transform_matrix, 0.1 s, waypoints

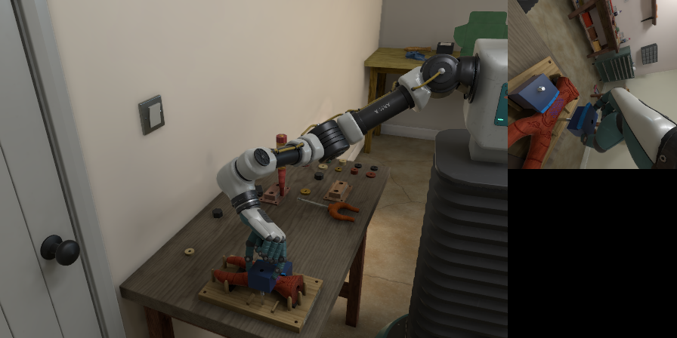R 504 -515 120, 50 -5 -87, 11 99 1, 31, tips 14 15 124, 14 77 125, 6 45 63, -10 43 56, -22 42 51. Base. Camera 1221 -246 755, -83 -33 -44, -35 94 -4
matrix: -0.859 0.113 0.499 0.504 0.102 0.994 -0.049 -0.515 -0.501 0.009 -0.865 0.120; gripper: 0.031; thumb: 0.014 0.015 0.124; index: 0.014 0.077 0.125; middle: 0.006 0.045 0.063; ring: -0.010 0.043 0.056; little: -0.022 0.042 0.051
base: 0.000 0.000 0.000

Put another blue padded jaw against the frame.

matrix: -0.856 0.110 0.504 0.503 0.099 0.994 -0.049 -0.515 -0.507 0.008 -0.862 0.111; gripper: 0.015; thumb: 0.018 0.058 0.109; index: 0.022 0.032 0.107; ring: -0.010 0.044 0.055; little: -0.021 0.041 0.051
